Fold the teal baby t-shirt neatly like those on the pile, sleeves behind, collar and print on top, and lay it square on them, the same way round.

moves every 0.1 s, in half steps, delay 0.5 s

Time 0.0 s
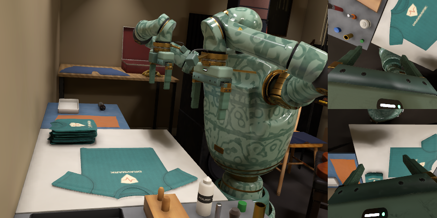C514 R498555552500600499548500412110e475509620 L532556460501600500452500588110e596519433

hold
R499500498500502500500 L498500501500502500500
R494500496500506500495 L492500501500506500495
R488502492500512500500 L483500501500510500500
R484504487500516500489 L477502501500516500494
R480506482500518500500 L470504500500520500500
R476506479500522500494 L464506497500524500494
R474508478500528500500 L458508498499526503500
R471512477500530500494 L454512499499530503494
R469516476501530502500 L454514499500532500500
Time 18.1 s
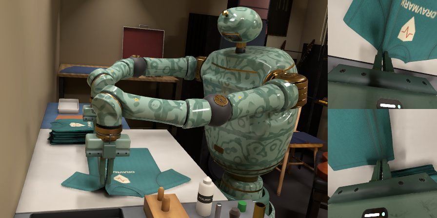C514 R449604521500600500404500473004e472541590 L469605447500600500596500527004e539553466

hold
R500496500 L500494500
hold
hold
hold
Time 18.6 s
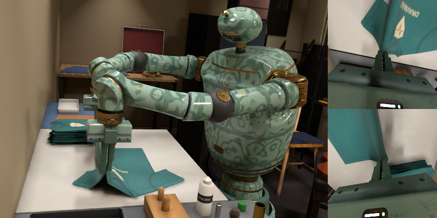C514 R449595521500600500404500473004e472536590 L469597447500600500596500527004e539550465

hold
L501500502
hold
R501494502 L503494501
R500488500499500503500 L504486500499498503500
R499480498498498505500 L504480498499498507500
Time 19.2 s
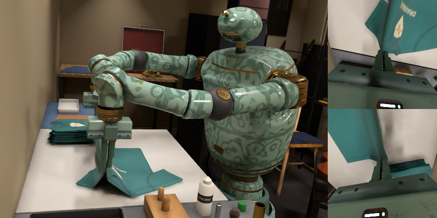C514 R449594521500600500404500473004e472536590 L469596447500600500596500527004e538549466

R497474499499498507500 L504474498499498507500
R495468498499498509500 L504468500499498509500
R492464497498496512500 L506462500497496510500
R493460494496496512500 L508460499496496510500
R491458495496496512500 L506458498496496512500
R491456493496494512500 L506458498496494512500
R490458491496494512500 L507456497496494512500
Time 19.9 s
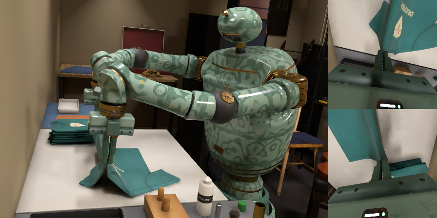C514 R449591520497600499404497472004e472534591 L469592447496600499596504528004e541550462

R489458489496494512500 L507456497496494512500
R487458490496492512500 L507458497496492512500
R485456491495492513500 L506458498496492512500
R485458489495492513500 L507458495496492510500
R484458487494490511500 L507458495496490510500
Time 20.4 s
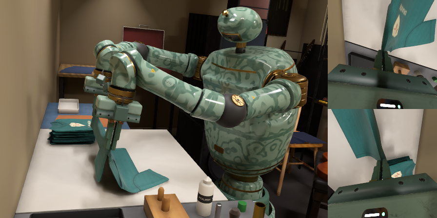C514 R446581519487599496406486469004e472527591 L470582447486599495594515532004e546550456

R483458485496490510500 L507458495496490510500
R483456485495490513500 L507456497495490513500
R482456483495488513500 L509456496495490513500
R482456482494488511500 L509456496494488511500
R479456481494488511500 L508458494494488511500
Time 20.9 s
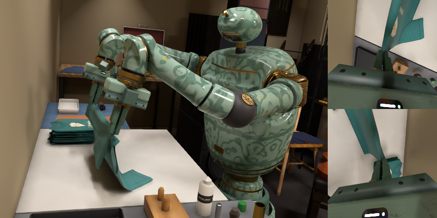C514 R442569515475596490411473463004e474521591 L472569445475596489589527538004e551547450

R477458481495488513500 L508460494494488511500
R478458479495486513500 L509458496496486510500
R480460478494486511500 L507460497495486509500
R480462478493486509500 L507462497493486509500
R478462479493488509500 L508462499493488509500
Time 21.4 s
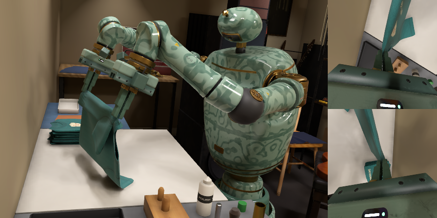C514 R437557510467593482419462455004e476517589 L474558444466592481581539545004e554544447

R479462476493488509500 L508464499493488509500
R480464478493486509500 L508464499495486509500
R480468478493486509500 L507468497494486507500
R482472482494488507500 L506472498494490507500
R487476484494492507500 L504478500496492506500
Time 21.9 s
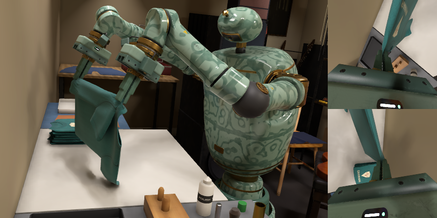C514 R431547505461588472429453448004e478514586 L475548443461588472571548551004e556539446

R490482487496494506500 L504482500497492503500
R494488492497496503500 L504488500497494503500
R497494497 L502494499
R499496498
hold
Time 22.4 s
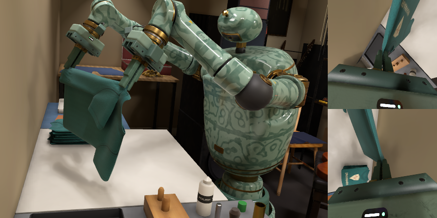C514 R426539499460584463438445444004e481513581 L477540442458583463562556556004e557534445

hold
hold
hold
hold
hold
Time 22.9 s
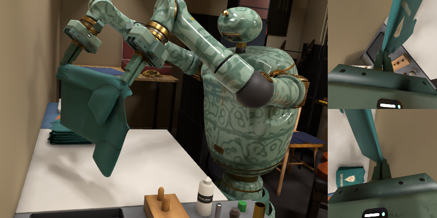C514 R425537497459582461440443443004e482513579 L477538442458582460559558557004e557533445

hold
hold
R500498500500498500500 L500498500
R491498493 L492498492
R482498483 L485500485
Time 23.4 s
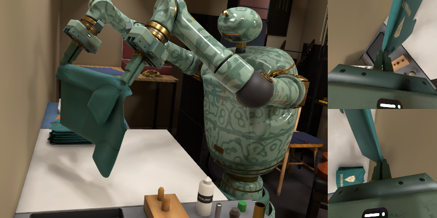C514 R425537497459582461440443443004e482513579 L477538442458582460559558557004e557533445

R482500482499500503500 L482502482499500498500
R486502486 L486502486
R491504495 L493502494
R497506497 L497504499
R500510500 L503512501
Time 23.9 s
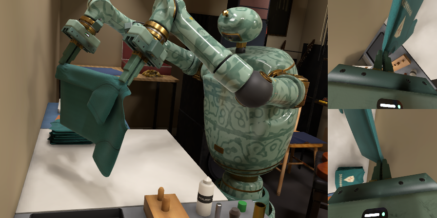C514 R423537495460582460441443443004e484514574 L475538440458582460559557557004e556533446

R507518506 L508520508
R512526513 L513524512
R516528517502500499500 L516524513
R521528519 L519526516502500499500
R524530521501500497500 L523528519
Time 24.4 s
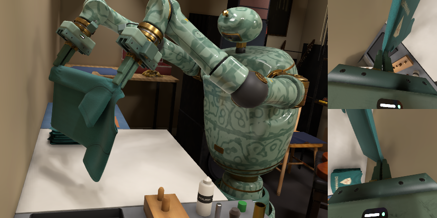C514 R420539493459582460441443443004e488515568 L473539438459582460559557557004e554534447

R525532524501500497500 L525530524503500497500
R525532524503500497500e479518539 L525532524
R525532524 L524532522
R524534522503500497500 L526534522501500497500
R527534523 L527534523503500497500
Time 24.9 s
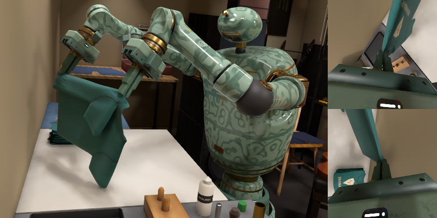C514 R425547497458582461441443443004e478518583 L477547442459582461559557557004e558539444

R527536523 L527534523
R525536524501498497500 L525534524504500498500
R525536524503498497500 L525534524
R526534526 L527534523501500497500
R528532525504500498500 L527532523501500497500
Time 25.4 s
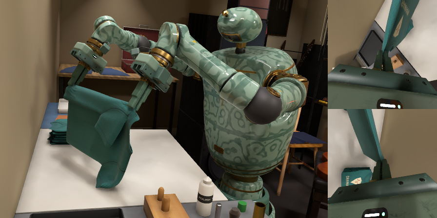C514 R431555503460584462440445442004e473522593 L484556448461584462561555558004e563543441

R527532523 L527532523503500497500e509516496
R527532523503500497500 L525532524
R525532524 L525532524501498497500
R526532526503500497500 L528532525503498497500
R528532525 L528532525
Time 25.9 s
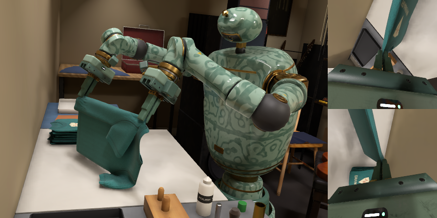C514 R438565510462585463440447441004e470526601 L490565455462585463561553558004e567546438

R528532525501500497500 L527532523
R528532525503500497500 L527530523501500497500
R528532525 L528530525503500497500
R527530523504500498500 L528530525503500497500
R528530525503500497500 L527530523503500497500
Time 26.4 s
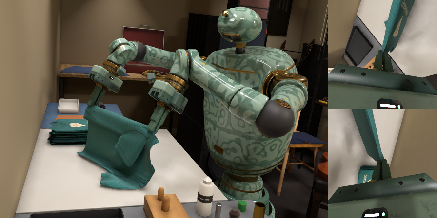C514 R444573516463586465438449440004e469528607 L496573461464586465562551560004e569549437

R526528526 L525530524503500497500
R526528526503500497500 L526530526503500497500
R528528525 L528528525503500497500
R528528525503500497500 L528528525503500497500e504516500
R528530525503500497500 L528528525503500497500e503516501
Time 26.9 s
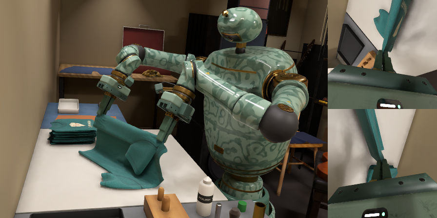C514 R451582523465588467437452439004e469532614 L504583468465588466563548561004e572551436

R528530525505500496500 L528528525503500497500e503516501
R528528525505500496500 L527528523505500496500
R528526525505500496500 L528528525505500496500
R528526525 L528526525503500497500
R528526525503500497500 L526526526503500497500
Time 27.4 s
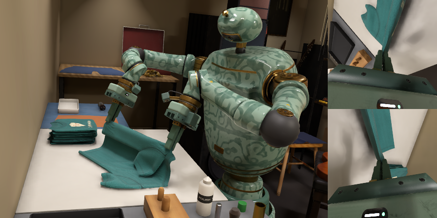C514 R458590529468589468436455438004e468536619 L511591475468589469565545562004e573555437

R525526524503500497500 L525526524503500497500
R525524524505500496500 L527524523503500497500
R524524522 L526524522503500497500
R524522522503500497500 L524524522505500496500
R524522522503500497500 L522522521
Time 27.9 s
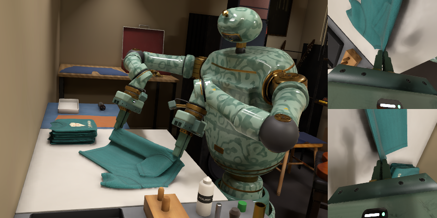C514 R465598536470591471435459437004e469539623 L518598481470591472566541563004e573558437

R524522521503500497500 L522522521503500497500
R522522521503500497500 L524522521503500497500
R522520521503500497500 L523520519503500497500
R522520521 L521518519
R520518518504500498500 L521518519501500497500
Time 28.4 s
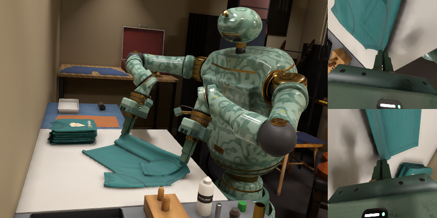C514 R471604542473593474434462435004e469541626 L524605487473593474567537564004e573561438

R513510512 L513512512
Le502510504
hold
R500500500
hold
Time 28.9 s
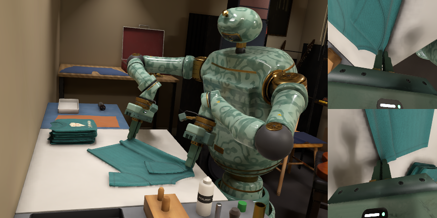C514 R477610547475594476433465435004e470544629 L530610493475594476568535565004e572564440

hold
hold
R500500500
hold
hold
hold
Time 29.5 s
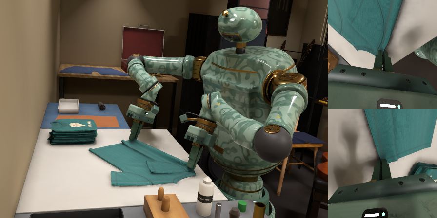C514 R477610548475594477433466434004e470544629 L530611493475594476568534565004e572565440

R501500502498500501514 L501498502500500500514
hold
R500498500
L502500499
R502498499499502498500
R503498501 L502498499
R503494501502500499500 L501494502502498499500
R503490501504500498500 L501490502503500497500
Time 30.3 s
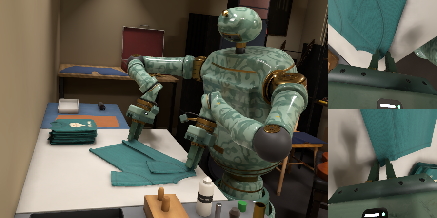C514 R477611548475594476433465435018e470545629 L530611493475594476568534565018e572565440

R503484501505500496500 L503486501505500496500
R503480503504500494500 L505480502507500495500
R503476503506500493500 L504478505506500493500
R503478503506500493500 L503478503506500493500
R503486501504500494500 L501486502504500494500
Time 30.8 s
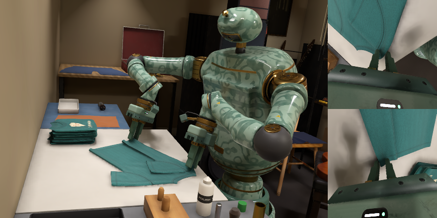C514 R478609548476594477432467435018e470544629 L530610493477595477568533565018e572564440

hold
hold
hold
R498494496502500499512 L495494498502500499512
R494488492503500497500 L489486494504500498500
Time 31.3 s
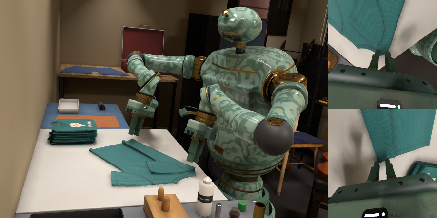C514 R478605548481596481430474433018e469541628 L531605493482597482570526567018e572560438

R488480487505500496500 L478478488507500495500
R482476483506500493500 L469472482508500492500
R478474479508500492500 L459472480507500491500
R476476478510500492500 L454476478507500491500
R474484474508500492500 L451486477508500492500e488504507
R471490473506500493500 L450492477507500495500e487512510
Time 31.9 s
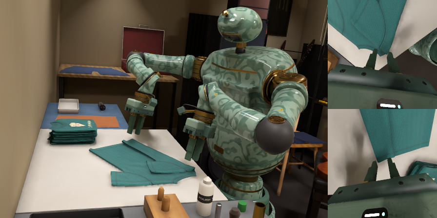C514 R477603547483597483430476433030e469539626 L529603493483597484570523567030e572558438

R471496471506500493500 L447498476507500495500e483512511
R469498472506500493500 L446500475506500493500e479508513
R468502470506500493500 L444500475506500493500e476508516
R467500468506500493500 L442500474505500496500
R467500468507500495500 L444500473505500496500
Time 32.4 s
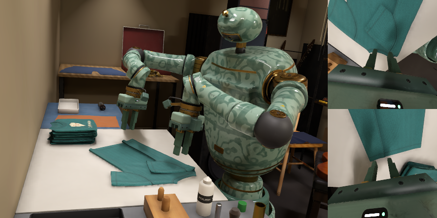C514 R471598541490599491428486432030e468535617 L517598487491599491571513569030e569557439

R467502468505500496500 L444500473503500497500
R468502470503500497500 L444500473504500498500
R468502470501500497500 L444502475502500499500
R469500472502500499500 L446502475500500500500
R469504472 L445504473500500500500
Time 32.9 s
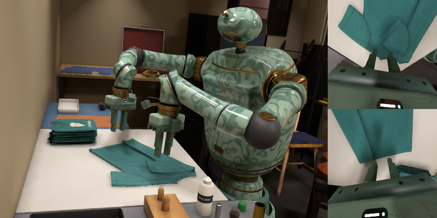C514 R462598533497600497428496431030e469535605 L503598480497600497572504569030e562558443

R471512473 L449512471
R472520475 L453520474e471518534
R476524478 L456526477
R480526482 L461528479
R486520486 L472524484
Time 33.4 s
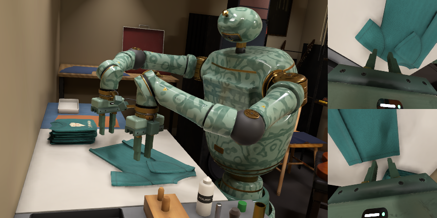C514 R454599525500600500428500431030e471535594 L488599472500600500572500569030e554559450

R492512490 L482516488
R496506495 L491506493
hold
hold
L503500501
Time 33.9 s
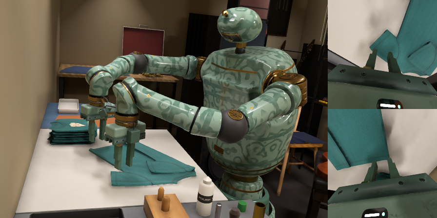C514 R447605518500600501428500431030e473540585 L476605466501600501572499569030e547562458

hold
hold
hold
hold
hold
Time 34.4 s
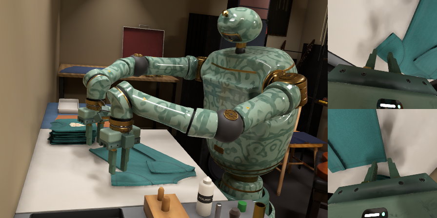C514 R447607517500600500428500431030e474541584 L475607465500600500572500569030e546562459

hold
R503504501 L500504500
R504510500 L500512500
R504516500 L502516499
R506516500 L501518497
R506516500 L501516497
R504514500499498498500 L502514499
R503508501 L500508500
R502502499498500501500
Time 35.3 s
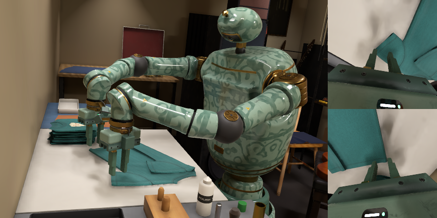C514 R447608517500600500428500431030e474541584 L475608465500600500572500569030e546563459

hold
hold
hold
R501500502 L503502501
R501504502 L503504501
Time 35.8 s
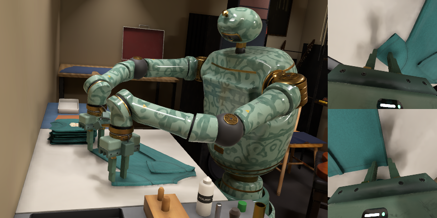C514 R448612517500600500428500430030e473544584 L475613464500600500572500569030e546565460

R501506502 L501506502
R502506499 L500504500
R502504499 L500504500
R502504499 L502506499
R501504502 L503506501
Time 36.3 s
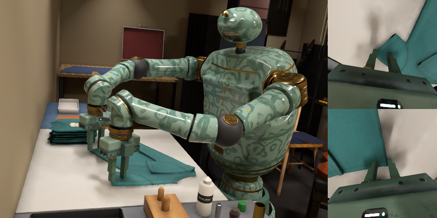C514 R448612517500600499428500431030e473544585 L475613464500600500572500569030e547565460

R501506502 L501506502
hold
R500506500
hold
hold
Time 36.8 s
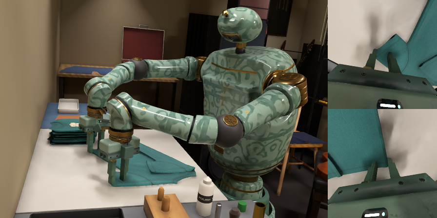C514 R448614517500600499428500431030e474545584 L475614464500600500572500569030e547566460

R500504500500500500493 L500506500500500500493
hold
hold
R500506500 L502504499
R500506500500500500496 L502504499500500500495
R500504500
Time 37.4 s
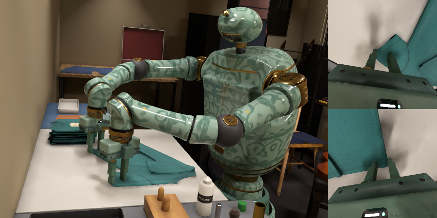C514 R448614517500600500428500431030e474545584 L475615464500600500572500569030e547566460

L500506500
hold
R498504501500500500493 L500506500499500498494
R498506501 L500504500
hold
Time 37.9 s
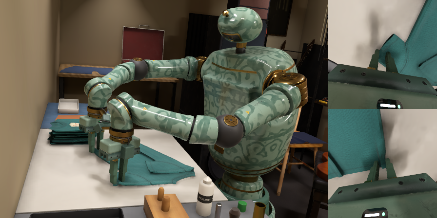C514 R448614517500600500428500430019e474545584 L475615464499600500572501569019e547566460

L500506500
R498504501498500501497 L500506500500500500496
R498504501498500501497
hold
R499506498 L502506499
R499506498500500500495 L502506499500500500495
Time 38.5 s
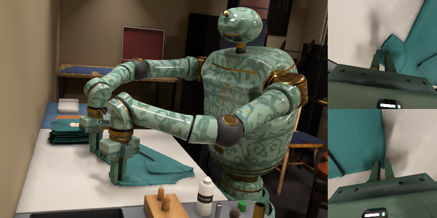C514 R448614517500600500428500430013e474545584 L475615464500600499572500569014e546566461

R500506500500500500495 L502506499500500500495
hold
hold
hold
R498504501
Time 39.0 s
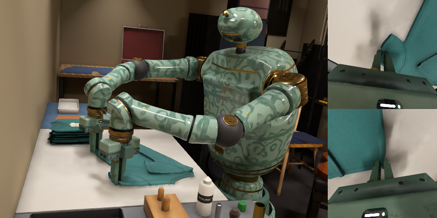C514 R448614517500600499428500430004e474545584 L475615464500600499572501569003e546566460

hold
R500506500
hold
hold
hold
hold
hold
hold
hold
R500504500
hold
R500506500
hold
L500504500
L500506500
hold
hold
hold
hold
hold
hold
hold
R500504500
hold
R500506500
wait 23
R500504500 L502504499
R500502500 L502502499
R500498500501500502500 L502498499
R501496502 L503494501
R501492502499502503500 L503490503499500503500
R501490502497502503500 L504486505497500503500
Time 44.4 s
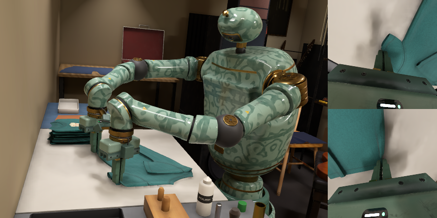C514 R448614517500600499428500430004e474545584 L475614464500600499572501569003e547566460

R503490503497500503500 L507482506497500503500
R503490503495500504500 L509480505497500503500
R502488504496500506500 L509478507495500504500
R503488503496500506500 L511476511494500507500
R504492505494500507500 L516474513494500507500
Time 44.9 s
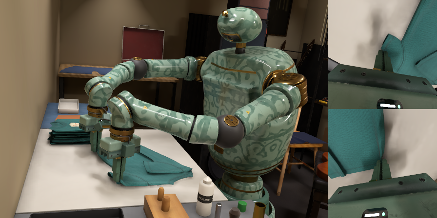C514 R448613517499600499428498431004e473544585 L475613464499600499572502569003e547566460

R507492506492500508500 L520474518492500508500
R505492507491500510500 L521474519492500508500
R507492506491500510500 L524476522493500509500
R507494506492500508500 L526478522493500509500
R509494507492500508500 L527482523492500508500
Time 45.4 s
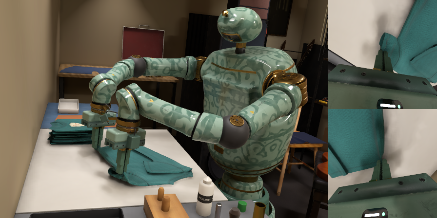C514 R448610518494600495428492431004e472543589 L477607466494600494572508569003e550565456

R509494507492500508500 L528484525492500508500
R508496508493500509500 L531484528492500508500
R508496508493500509500 L532486530492500508500
R508496510490500508500 L532490530492500508500
R510498509490500508500 L532496530492500508500
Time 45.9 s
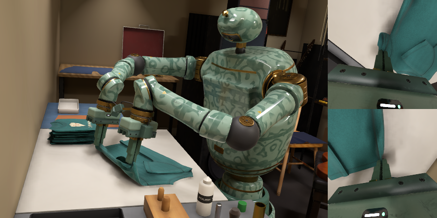C514 R450608519485598487429480432004e469542598 L484601473485598487571520568003e555563450

R510500509492500508500 L531500528492500508500
R509502507493500509500 L531506528490500508500e506506498
R508502508491500510500 L531510528490500508500
R508502508491500510500 L532514530492500508500
R508502508492500508500 L529514529493500509500
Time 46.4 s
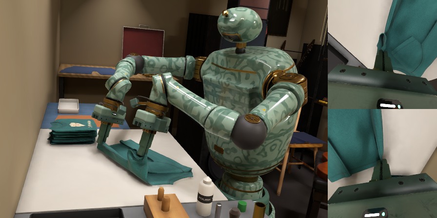C514 R452607522477595479431469434004e468542605 L492598480478595479569531566003e558561447

R509504507494500507500 L528516525494500507500
R509504507494500507500 L524518522493500505500
R507506506494500507500 L524520522493500505500
R505506507495500504500 L524520521495500504500
R507506506495500504500 L520522518497500503500
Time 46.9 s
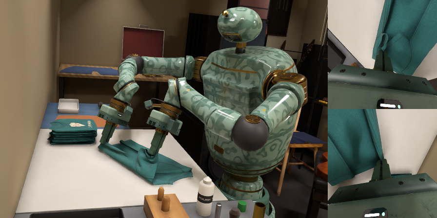C514 R454607523470591472434459437004e468544611 L500601488470591472566541563003e559562447

R506504504497500503500 L517522515497500503500
R504504505497500503500 L514520514e501522508
R503504503499500503500 L511516511499500503500e501520508
R503504503 L508512508
L506510504
